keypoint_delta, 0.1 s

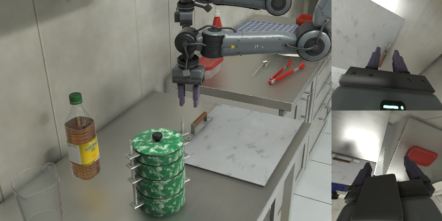R 62 551 1681, 0 100 0, 5 0 100, 94. L 51 624 1263, 0 100 0, -95 1 30, 36. Base. Camera 797, -2 46 89, 100 4 0

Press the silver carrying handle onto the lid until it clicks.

R500500500 L514532539501500507497501496 B500500500
